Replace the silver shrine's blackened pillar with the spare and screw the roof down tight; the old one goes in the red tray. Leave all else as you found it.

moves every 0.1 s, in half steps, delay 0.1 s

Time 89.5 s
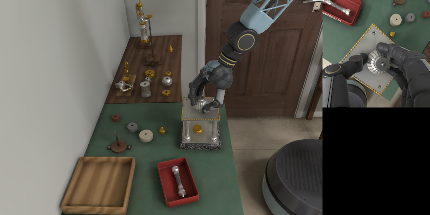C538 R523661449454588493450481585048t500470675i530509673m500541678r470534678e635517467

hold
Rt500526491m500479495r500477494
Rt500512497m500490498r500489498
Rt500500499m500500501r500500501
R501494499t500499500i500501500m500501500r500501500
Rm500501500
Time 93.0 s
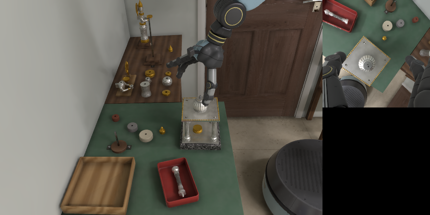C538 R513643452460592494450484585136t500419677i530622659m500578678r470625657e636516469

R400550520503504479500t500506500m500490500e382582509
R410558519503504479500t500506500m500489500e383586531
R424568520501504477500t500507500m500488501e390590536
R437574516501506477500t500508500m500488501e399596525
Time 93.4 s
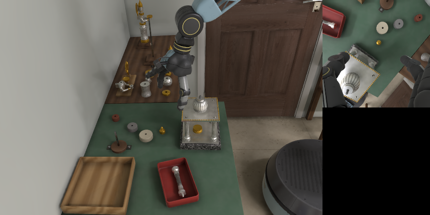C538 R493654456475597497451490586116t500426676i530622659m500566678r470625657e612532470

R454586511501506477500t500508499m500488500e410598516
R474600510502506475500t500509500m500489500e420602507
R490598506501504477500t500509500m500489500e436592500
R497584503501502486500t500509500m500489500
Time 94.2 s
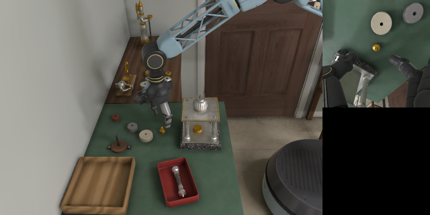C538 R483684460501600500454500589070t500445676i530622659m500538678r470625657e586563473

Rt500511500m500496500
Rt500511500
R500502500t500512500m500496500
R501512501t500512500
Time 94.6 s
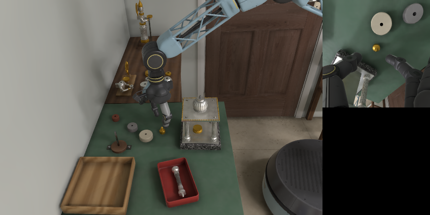C538 R483683459500600500454501589052t500456676i530622659m500532678r470625657e586563474

R503522503t500504499i500502498m500492498
R503530503t500514496i500499501m500476492r500497503
R503530503t500502500i500502498m500501500r500500499
R504530502t500503500m500501501r500500499
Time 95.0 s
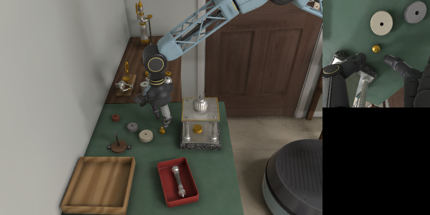C538 R483687460500600500454501589033t500466675i530622660m500522676r470624657e585565473

R501528501t500499502i500504497m500513504r500502498
R500530500t500500501i500504496
R500530500i500503497
R500530500
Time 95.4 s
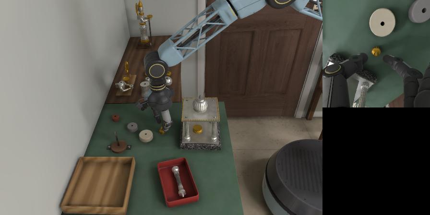C538 R484693460500600500454501589034t500469676i530623658m500527678r470625656e584568473

R500528500
R500524500
R500518500
hold
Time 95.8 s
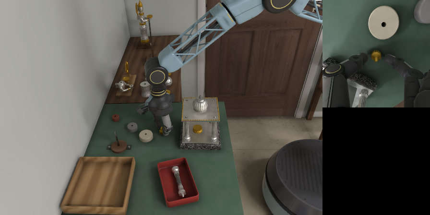C538 R484699460500600500454501589036t500469676i530625657m500528678r470625657e582571473

hold
hold
R501500501
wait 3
R501500501t500502500m500498500
Rt500506500m500494500
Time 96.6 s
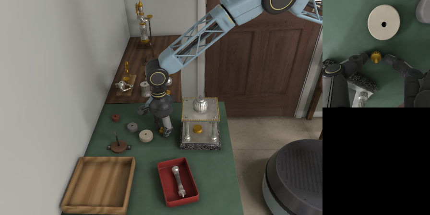C538 R484701460500600500454501589036t500469676i530625657m500528678r470625657e582571473

Rt500509500m500491500
Rm500493500
Rt500504499i500498502m500495498r500498502
Rt500505498i500493506m500491497r500493506
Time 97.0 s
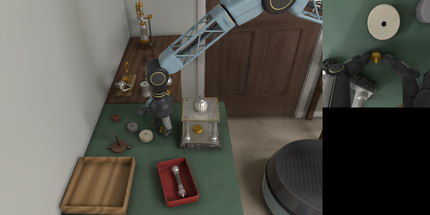C538 R484701460500600500454501589023t500476676i530625657m500522678r470625657e582571473

R500498500t500507497m500488495
R500496500i500492506m500489496r500492506
R500490500t500507498i500492506r500492506
R500484500i500492506m500490497r500492506
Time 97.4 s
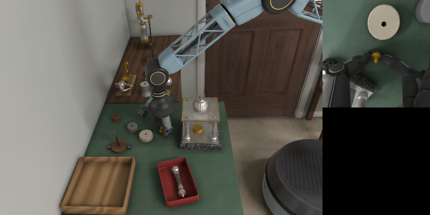C538 R484700460500600500454501589020t500476675i530617663m500520677r470617663e582571473

R500476500i500492505r500492505
R501462501i500492505r500492505
R503442500i500492505r500492505
R509418498i500492505r500492505
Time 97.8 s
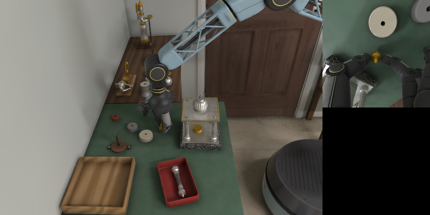C538 R484696460500600500454501589020t500476676i530608669m500520677r470608669e583568473

R517404495i500492505r500492505
R527396495
R537396494
R549400492
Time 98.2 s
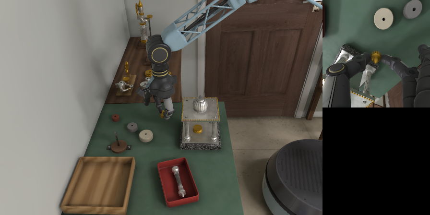C538 R488675459500600499454500589020t500476676i530599675m500520677r470599675e590557474

R553412490500496500500
R543438494501478499500
R529464496501456499500
R520478496500432497500
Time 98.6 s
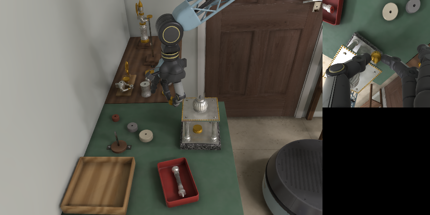C538 R497659458499600500445500584020t500476676i530598675m500520677r470598675e601542474

R521480497500414497500
R521476497500404500500
R521478497500404500500
R522480494500404500500
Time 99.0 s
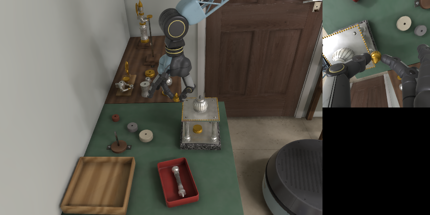C538 R501655457500600499407500537020t500476676i530598675m500520677r470598675e604538480

R522480494500404500500
R523482496501404499500
R524482497501404499500
R523482496500404500500
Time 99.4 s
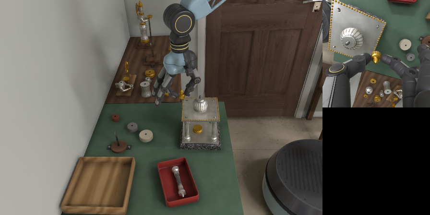C538 R506651455500600500405500469020t500476676i530598675m500520677r470598675e606534487

R526482496500404500500
R526484496500404500500
R524484494500404500500
R524484494500404500500
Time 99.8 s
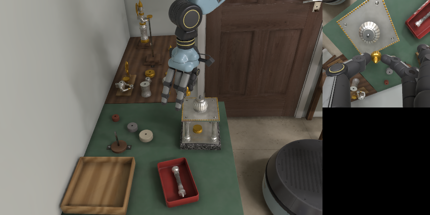C538 R511648454500600499446500416020t500476676i530598675m500520677r470598675e609531494

R526484496500402500500
R527488495501400499500
R526488496500400500500e506498540
R527490495500400500500e505498541
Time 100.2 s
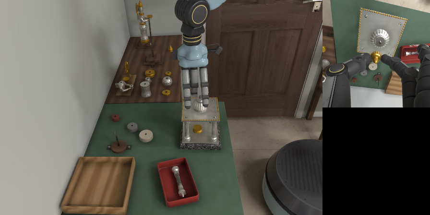C538 R516645453500600499505499400020t500476676i530598675m500520677r470598675e611529501

R526488496500400500500e506498540
R524490494500398500500e502502538
R520496496500398500500
R514502498500400500500
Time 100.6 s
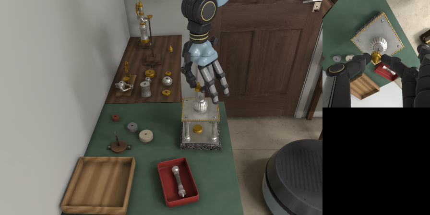C538 R521642452500600499577499436020t500476676i530598675m500520677r470598675e612529509

R510508499500400500500
R504512499500400500500
R503514500500400500500
R503512500501410501500
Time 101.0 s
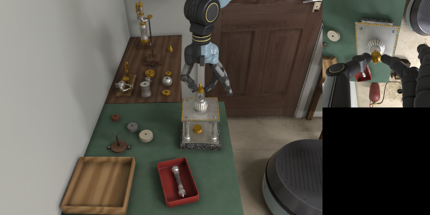C538 R523644452500600499600500502020t500476676i530598675m500520677r470598675e610533517

R506512498501430501500
R506510498500456500500
R503506500500480500500
hold
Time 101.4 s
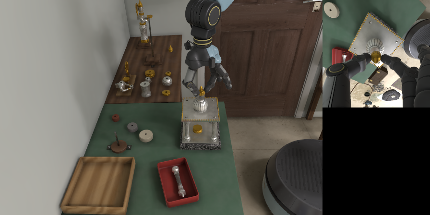C538 R524646452500600500589500545020t500476676i530598675m500520677r470598675e607537522

R500498500
hold
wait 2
R500498500
hold
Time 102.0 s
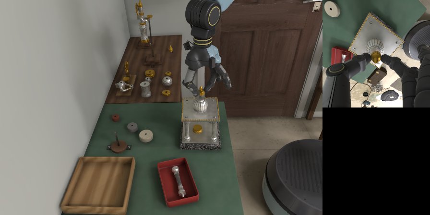C538 R524646452500600500589500545020t500476676i530598675m500520677r470598675e607537522

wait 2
R499502499
R499504496
R499508496
R500510497
R500510500
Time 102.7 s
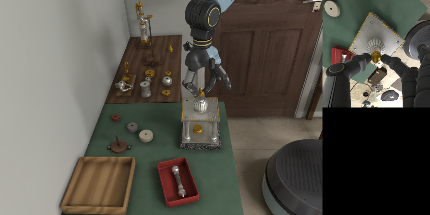C538 R523647451500600500589500545020t500476676i530598675m500520677r470598675e606538522

R500510500
R500510500
R501512499
R503508500t500508497
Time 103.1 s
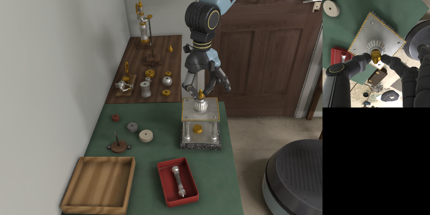C538 R523649451500600500589500545020t500476676i530598675m500520677r470598675e605538522

R500500500
R501498499
hold
hold
hold
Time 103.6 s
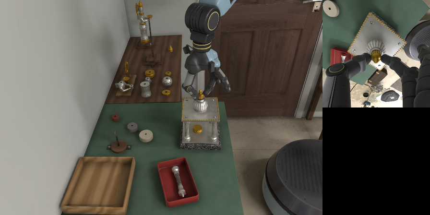C538 R523650451500600500589500545020t500477675i530598675m500520678r470598675e605539522

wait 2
R501500499500510500500
R501500499500526500500
R501500499499554499500
R501500499499580499500
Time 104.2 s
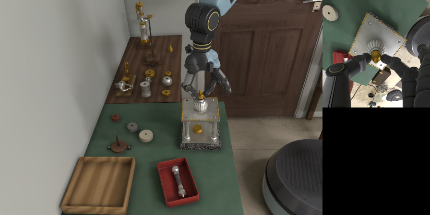C538 R523650451500600500594500534020t500477675i530598675m500520678r470598675e605538521

R501498499500594500500
R501500499500600500500
R501500499500602500500
R500500500499602499500
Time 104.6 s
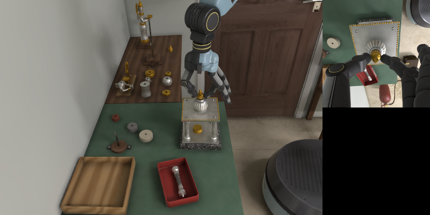C538 R523650451500600499595500469020t500476675i530598675m500519677r470598675e608533514

R501498501499600499500m500492498
R501500501499600499500
R503500500500602500500
R503500500500602500500
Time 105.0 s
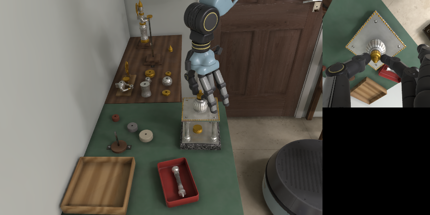C538 R523650451500600499559499419020t500476675i530598675m500519678r470598675e611530506

R503500500499600499500
R503500500499600499500
R504500499499602499500
R504500499499600499500
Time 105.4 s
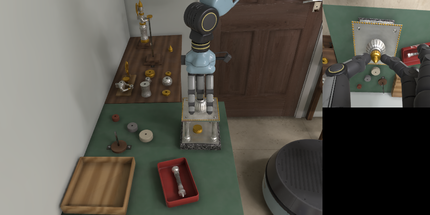C538 R522650451500600499483499402020t500476675i530598675m500519678r470598675e614527498

R504500499499598499500
R506500498500596500500
R506500498500596500500
R504500496499596499500
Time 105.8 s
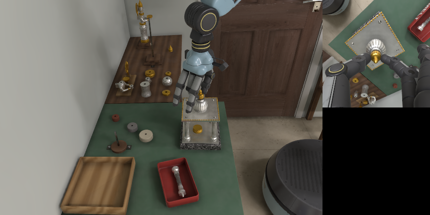C538 R522650452500600500424499435020t500476675i530598675m500520678r470598675e616525491

R503500497499598499500
R502500496499598499500
R503500495500596500500
R502500496500596500500m500490496
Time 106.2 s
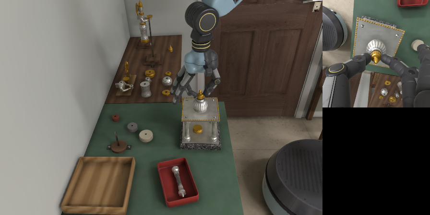C538 R523650452500600500400500499020t500477675i530598675m500520678r470598675e618524484

R502500496500596500500
R502500496497596500500
R502500496497596500500
R502500496500598500500
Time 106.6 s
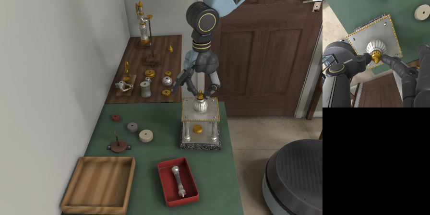C538 R523650452500600499421501562020t500478675i530598675m500521678r470598675e620524478

R502500496500598500500
R500500497500596500500
R500500497499596501500
R500500497500596500500
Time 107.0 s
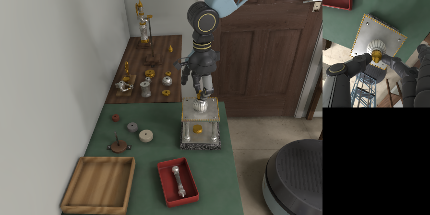C538 R523650452500600500479501598020t500478675i530598675m500522678r470598675e622524471

R500500497499596499500
R500500497499596499500t500505498m500488496
R501500499500596500500
R501500499500588500500
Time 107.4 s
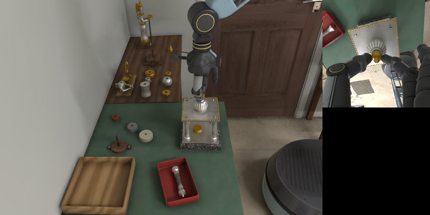C538 R523650451500600499546501589020t500478675i530598675m500521678r470598675e624525464

R501500499500556500500
R500500500500522500500
hold
R500500500500500500500t500504499m500493498
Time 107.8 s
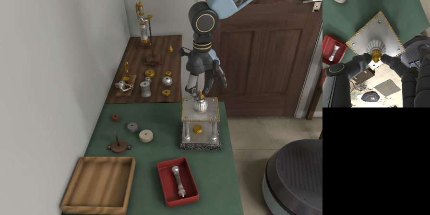C538 R523650451500600499573500568020t500477675i530598675m500521678r470598675e625525460

Rt500502500i500501499m500496499r500500499
R500500500500498500500t500501500i500500499m500498500r500500499
R500500500500494500500t500500499i500500501m500500499r500501500
R500502500500484500500t500499500i500500501m500500499r500501500
R500502500500472500500i500499501m500501500
R500500500500446500500t500498500m500501500
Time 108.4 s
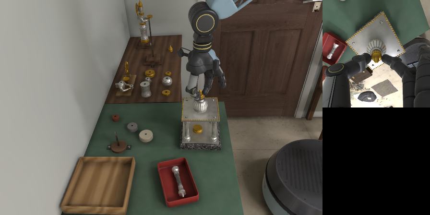C538 R524651451500600499567500574023t500476675i530600675m500522677r470599675e625525460

R500500503501420501500t500496500i500497501m500503500
R498500504501404501500t500496500i500497501m500504500
R499500501500400500500i500506496
R497500500500402500500t500498500i500522488r500510495
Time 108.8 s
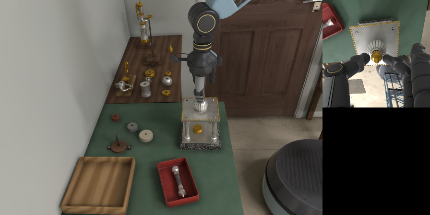C538 R523651451500600500516500599029t500473675i530588681m500526678r470599675e624524465

R500500500500402500500t500498500i500532481r500516490
R500500500500402500500t500498501i500524485m500501500r500519487
R500498500500402500500i500514490
R499500501501402501500i500513489r500510492
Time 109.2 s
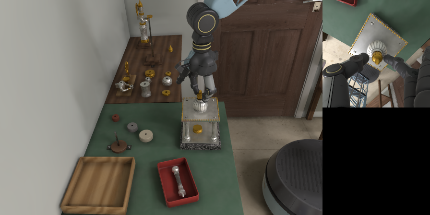C538 R523651451500600500456501590032t500471675i530611668m500527678r470611668e621524472

R500500500501402501500t500499500
R500500500500402500500i500511491r500506495
R500500500500402500500
R499500501500402500500r500505496
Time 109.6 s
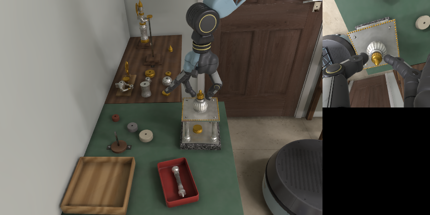C538 R523651451500600500405500532034t500470676i530621661m500528678r470617664e620524479

R501500501500402500500r500505496
R500500500500402500500r500505496
R500502500500402500500r500505495
R500500500500402500500
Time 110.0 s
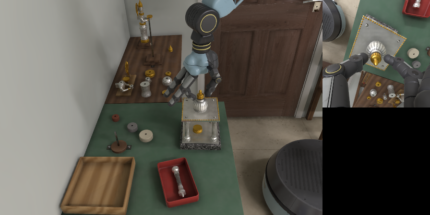C538 R523651451500600499407500462035t500470676i530624657m500528678r470622660e618524486

R501502501500402500500
R501502501500402500500r500505496
R501502501501402501500
R500500500501404501500
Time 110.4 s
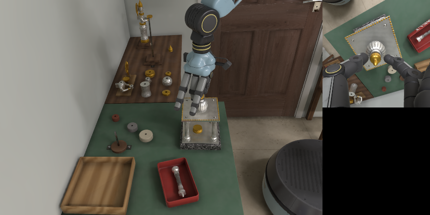C538 R523651451500600499454499411035t500470676i530624657m500528678r470622659e615526493

R500500500500404500500r500501499
R500500500500402500500
R501502501500402500500
R501500501501402501500
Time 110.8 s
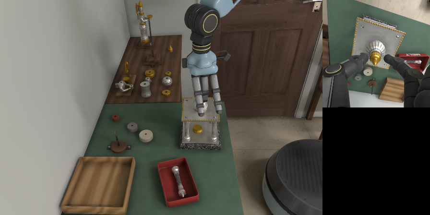C538 R523651451500600499522499403035t500470676i530624657m500528678r470625657e613528500

R501500501501402501500e485518543
R501500501500402500500
R500502503500402500500
R499500501500402500500
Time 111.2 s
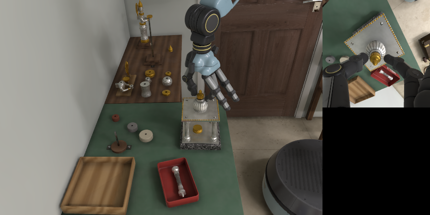C538 R523651451500600499580500440035t500470676i530624657m500528678r470625657e610531509

R500502500500402500500
R500500500501402501500
R501502501501406501500
R500500500500434500500
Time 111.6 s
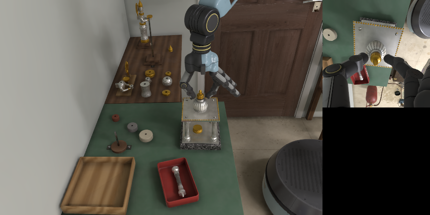C538 R523651451500600500600500507035t500470676i530624657m500528678r470625657e607535517

hold
R500498500500496500500
hold
Rt500501500m500499500
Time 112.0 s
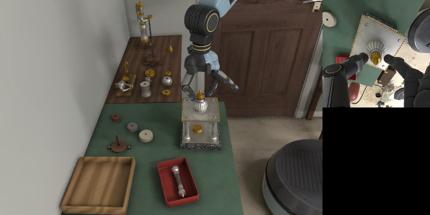C538 R523651451500600499596500527035t500470676i530624657m500528678r470625657e605538520

R500502503500502500500t500504500m500496500
R501500501500504500500t500508500m500492500
R500500500500512500500t500511500m500490500
R500498500500524500500t500502499m500497499r500499501
